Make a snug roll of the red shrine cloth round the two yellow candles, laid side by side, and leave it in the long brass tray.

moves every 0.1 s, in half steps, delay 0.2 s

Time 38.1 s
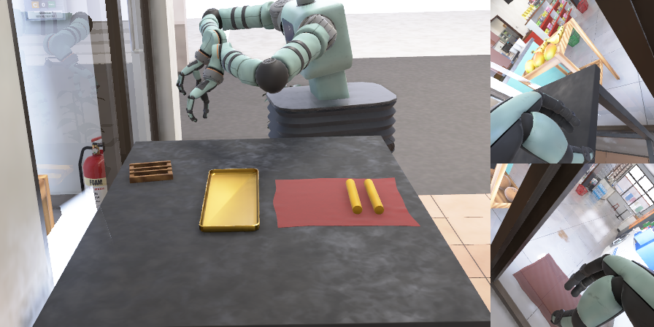C520 R447638817500600500401500485029t513518605i518560605m503561605e467585896 L460637738500600500579500561030t513482605i518440605m504439606e514598687

R503504495500502500500 L485504592502536500500e454540550
R503502493 L487502592502536500500e459540553
R503502493 L487502592502536500500
R503502493 L487502592500536502500
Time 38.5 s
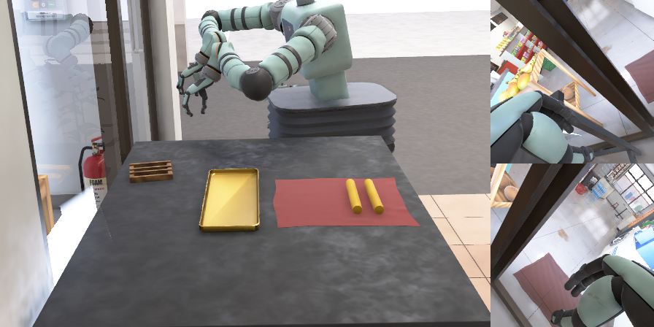C520 R447639816500600500401500486029t513518605i518560605m503561605e466586894 L456639759501600499593500536030t513482605i518440605m504439606e504606698

R503504495 L487502585500534502500
R501500498498502500500 L494500553502520501500
hold
R504496499500500500500 L502498501
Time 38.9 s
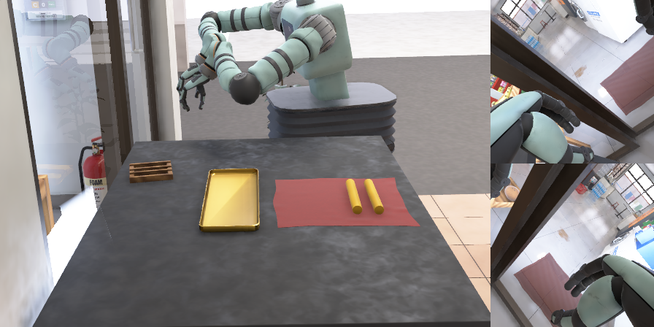C520 R447640815500600500401500486029t513518605i518560605m503561605e466587893 L453640775500600499599500514030t513482605i518440605m504439606e498610708

L501498498500500500500
R502498500
L502496500
B496502499
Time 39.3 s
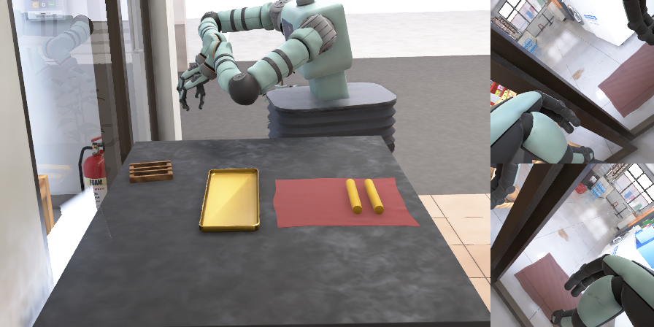C520 R447640815500600500401500486029t513518605i518560605m503561605e466587893 L453640775500600500599500514030t513482605i518440605m504439606e498610708

B487505498
B478508497
B470511496
B462515495
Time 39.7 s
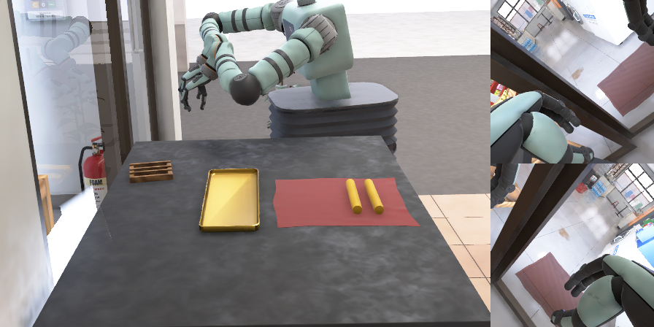C520 R452641814501600500401501487029t513518605i518560605m503561605e472587892 L458640775500600500599500513030t513482605i518440605m504439606e502610707

B455518495
B449520494
B444521493
B440523492
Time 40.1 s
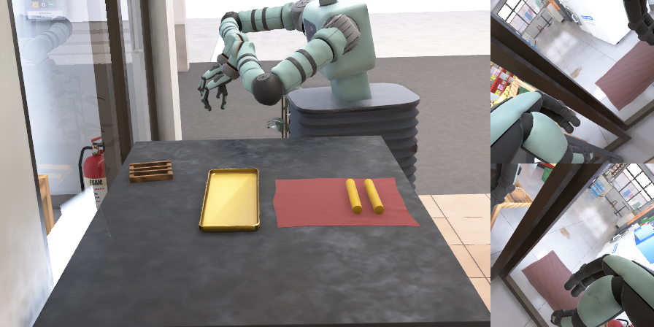C520 R473640811500600500401500488029t513518605i518560605m503561605e493587889 L478640772500600500599500512030t513482605i518440605m504439606e521610703

B438524492
B437525491
B437525491
B438524492
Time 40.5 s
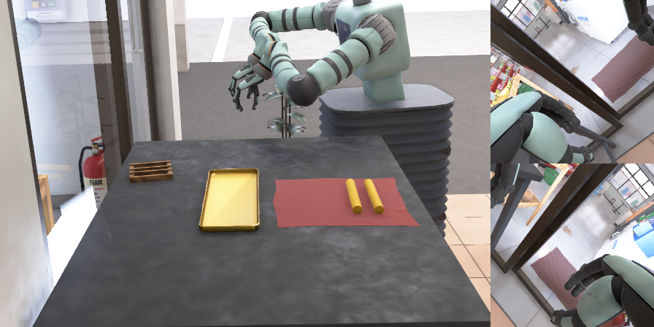C520 R501640807500600500400500491029t513518605i518560605m503561605e524587884 L505640767500600500600500509030t513482605i518440605m504439606e546610698

B441523493
B445521493
B450519493
B456517494
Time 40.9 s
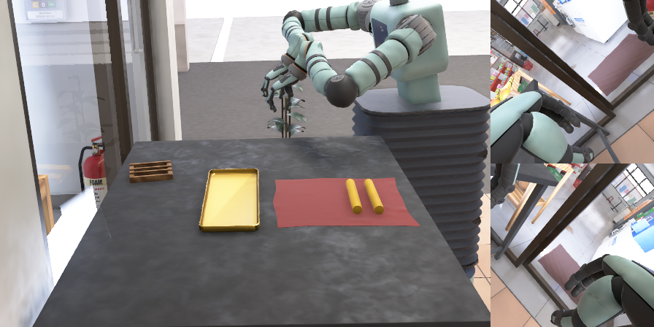C520 R529640802500600500400500493029t513518605i518560605m503561605e553587878 L532640762500600500600500507030t513482605i518440605m504439606e571610692

B463515495
B471511496
B480508498
B489505499
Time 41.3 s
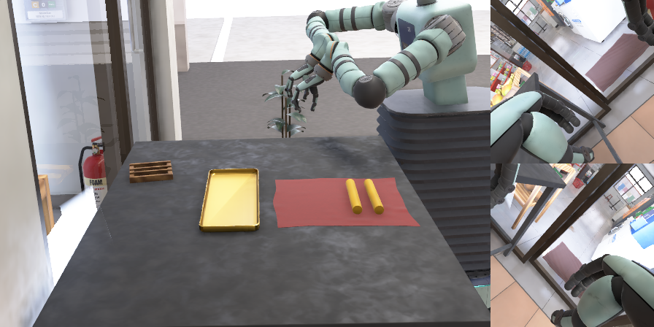C520 R546640798500600500400500495029t513518605i518560605m503561605e571587874 L549640758500600500600500505030t513482605i518440605m504439606e587610688

hold
B499504499
B498510499
B497516499
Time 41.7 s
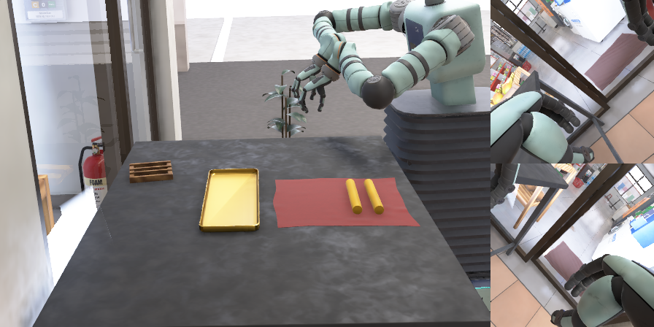C520 R549641797500600500400500495029t513518605i518560605m503561605e575587872 L551640757500600500600500505030t513482605i518440605m504439606e590610686

B496522499
B495528498
B494534498
B493539497
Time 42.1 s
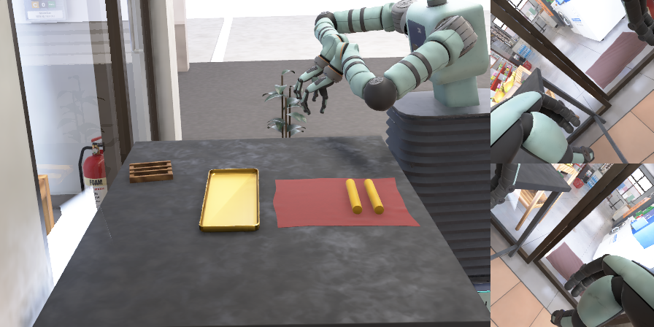C520 R551640788500600500400500496029t513518605i518560605m503561605e577587864 L554640748500600500600500504030t513482605i518440605m504439606e591610677

B493543497
B492548497
B491552496
B490556496
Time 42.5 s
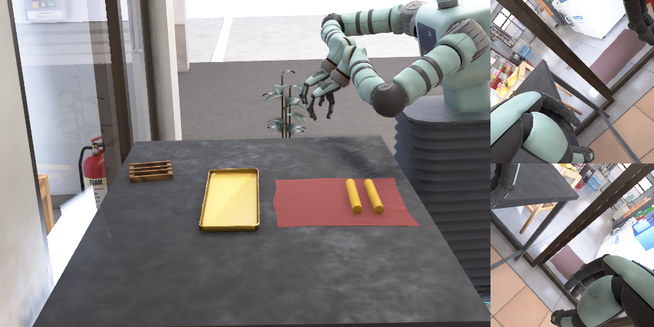C520 R555640771500600500400500497029t513518605i518560605m503561605e582587846 L557640731500600499600500504030t513482605i518440605m504439606e594610659

B489560496
B488563496
B488566496
B488568495
